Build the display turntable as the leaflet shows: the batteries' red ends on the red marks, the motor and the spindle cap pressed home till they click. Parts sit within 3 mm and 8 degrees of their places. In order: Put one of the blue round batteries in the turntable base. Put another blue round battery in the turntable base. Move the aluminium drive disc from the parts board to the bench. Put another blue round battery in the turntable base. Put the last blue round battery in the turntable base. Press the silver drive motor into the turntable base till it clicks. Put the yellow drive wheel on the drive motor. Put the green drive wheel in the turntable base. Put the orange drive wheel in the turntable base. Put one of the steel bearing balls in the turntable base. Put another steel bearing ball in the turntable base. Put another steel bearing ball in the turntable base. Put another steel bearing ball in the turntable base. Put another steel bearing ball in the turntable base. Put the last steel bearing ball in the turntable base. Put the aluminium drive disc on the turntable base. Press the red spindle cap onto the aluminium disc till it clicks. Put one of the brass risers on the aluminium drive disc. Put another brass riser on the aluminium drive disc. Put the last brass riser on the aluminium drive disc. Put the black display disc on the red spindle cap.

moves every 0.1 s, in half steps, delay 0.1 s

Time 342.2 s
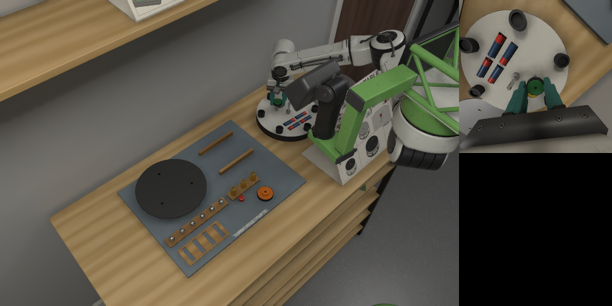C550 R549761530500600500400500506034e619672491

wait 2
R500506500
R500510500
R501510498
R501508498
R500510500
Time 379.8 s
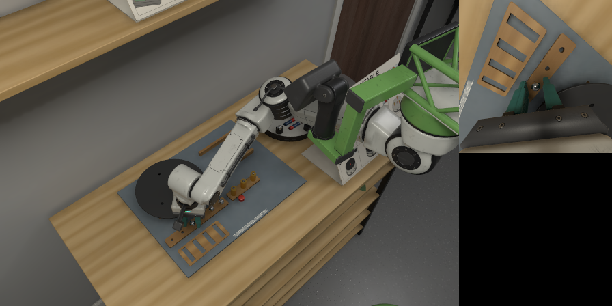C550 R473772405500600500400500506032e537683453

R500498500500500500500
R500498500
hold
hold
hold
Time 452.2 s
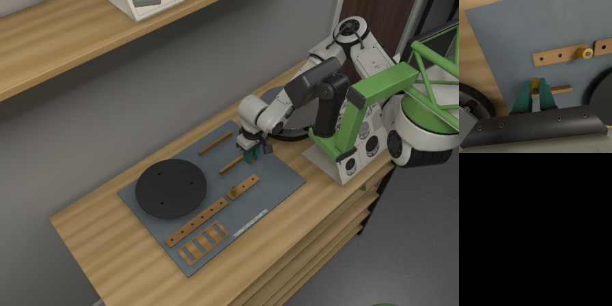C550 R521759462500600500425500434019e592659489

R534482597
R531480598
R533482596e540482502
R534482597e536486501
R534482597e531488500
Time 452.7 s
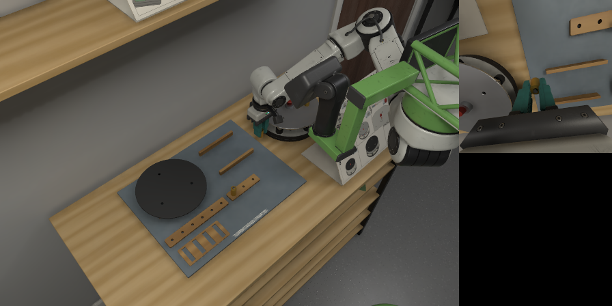C550 R531755488500600500425500434019e606654490

R533482596
R533480596
R533482596
R533482596e513504500
R533482596e504506501
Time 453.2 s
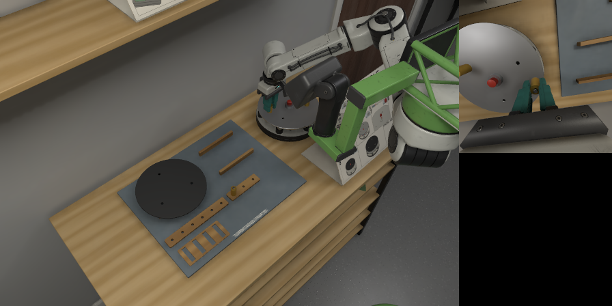C550 R540750515500600500425500434019e614654491

R533486596e499512502
R531494589
R523506567
R514514540
R505512517
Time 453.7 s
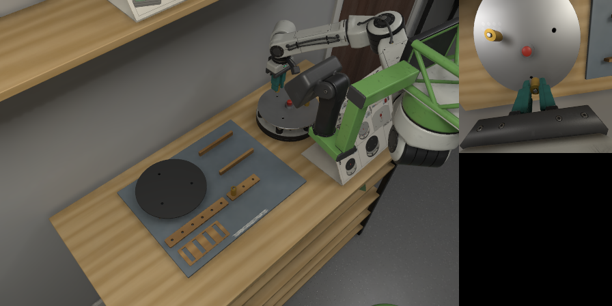C550 R548748539500600500425499434019e613658491

hold
hold
hold
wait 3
R500514500
R500528500
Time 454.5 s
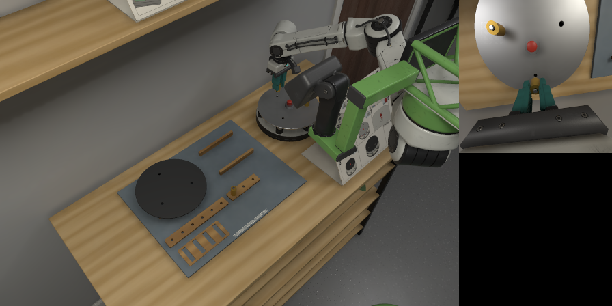C550 R549750541500600500425500434019e613660491

R500530500
R501524498
R501518498e494506501
R500514500
hold
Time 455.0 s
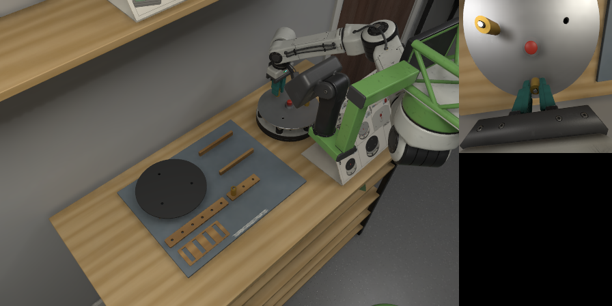C550 R549757541500600500425500434019e611664491

hold
hold
R501498498500500500511
hold
hold
R500500500
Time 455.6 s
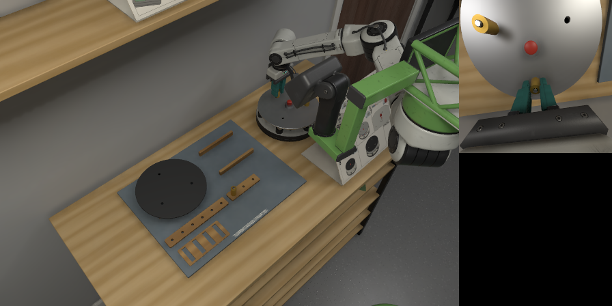C550 R549757541500600500425500434026e611664491

R500500500
hold
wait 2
R500476500
R499454494
R488448467
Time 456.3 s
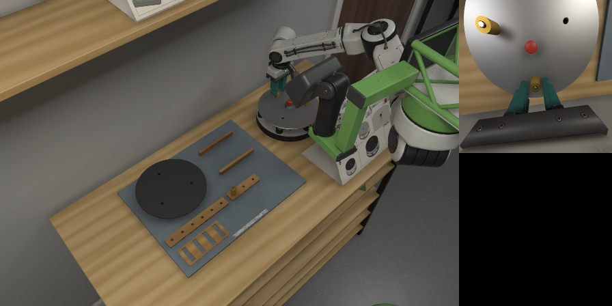C550 R549754541500600500425500434030e611664491

R476460437500500500503e514454496
R466482415e504460495
R463500406e497476497
R461510402e488484498
R461510402e483488499
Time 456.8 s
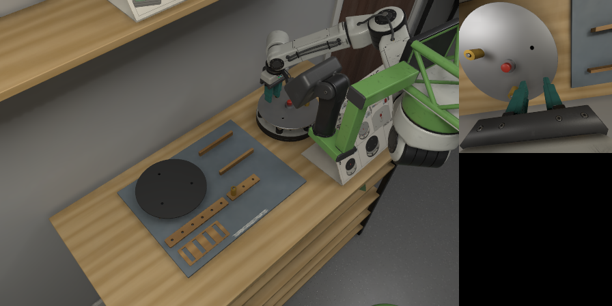C550 R541748521500600501425500434033e614654491

R461510399e480494499
R461510399e473496499
R461512402e466498498
R461512402e463502498
R461510402e458504497
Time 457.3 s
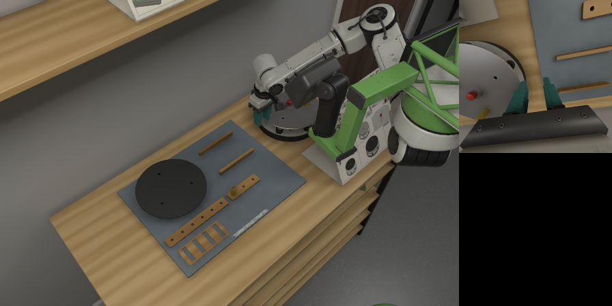C550 R530752494500600501425500434033e607652490

R461510402e450506495
R461510402
R461510402
R463512400e439520489
R463510400e435516485
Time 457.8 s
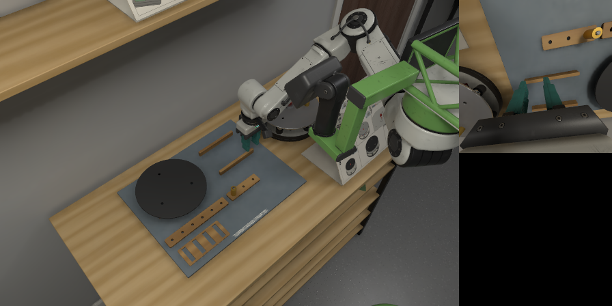C550 R519755468500600500425500434033e594654489

R461510402e434516483
R461512402e428522478
R463516403e426526474
R465518410
R475526436
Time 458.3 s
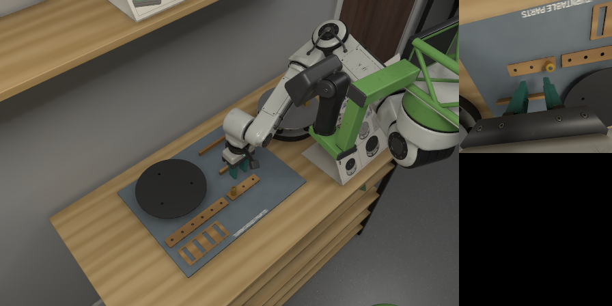C550 R509758441500600500425500434033e575659484

R485526462
R494516485
R498506496
R500500500
hold
hold
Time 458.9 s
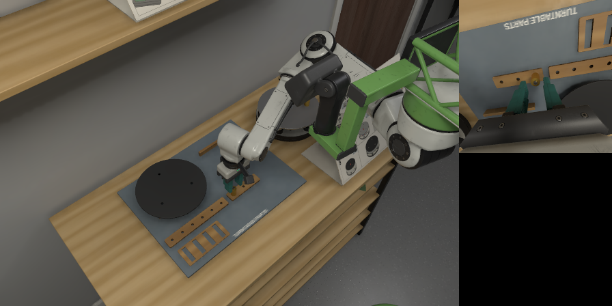C550 R506763434500600500425500434033e567665480

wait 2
R500514500
R500528500
R500534500
R500530500
R501518498
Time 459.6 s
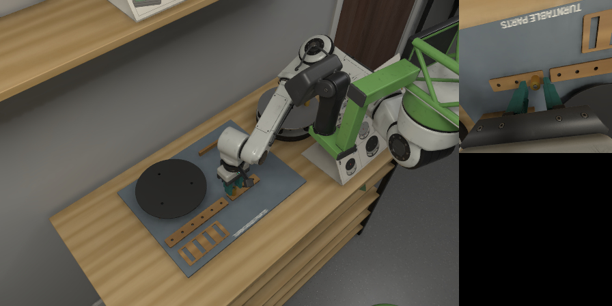C550 R506768434500600500425500434033e567669480

hold
hold
R500500500500500500467
hold
hold
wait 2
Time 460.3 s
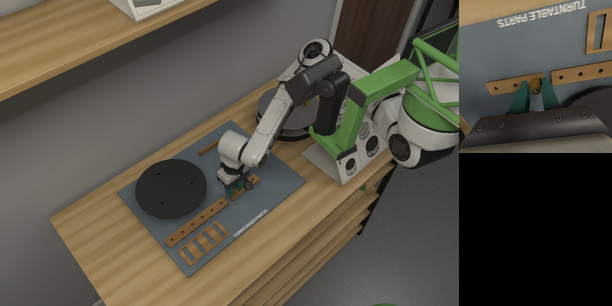C550 R506770434500600500425500434022e566671480

hold
hold
hold
R507476511e508474506
R515454525
R534450553
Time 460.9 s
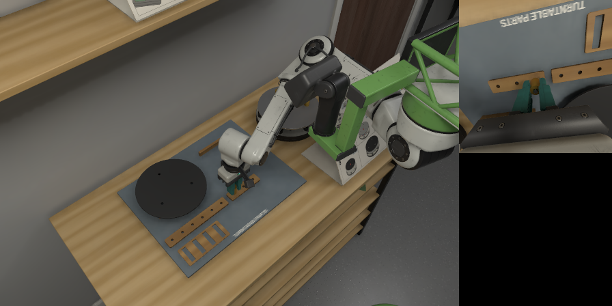C550 R506767436500600500425500434019e567669480

R546458576
R553468590e584460532
R555474594e582458526
R558478593e582462520
R557480592e578466515
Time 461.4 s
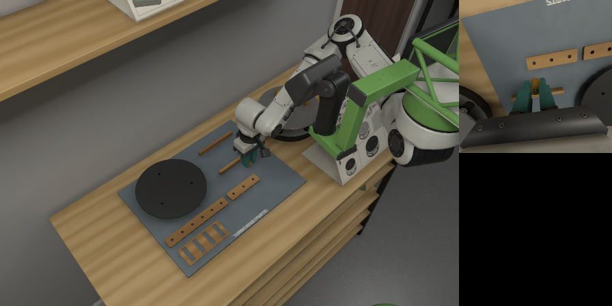C550 R520757457500600500425500434019e586658488

R555478594e575464509
R555478594
R557478595
R557478595e565474499
R555478594e559474497
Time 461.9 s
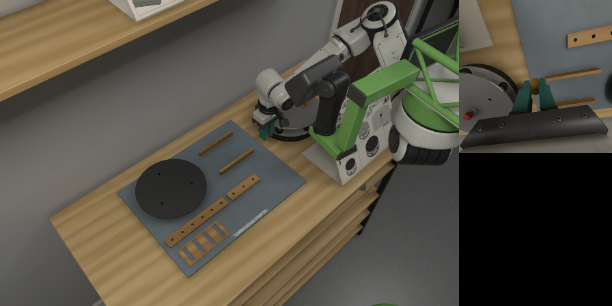C550 R535752483500600500425500434019e607650490

R555478594e555482496
R555480594e551488495
R553488587e543492494
R540502566
R526514541
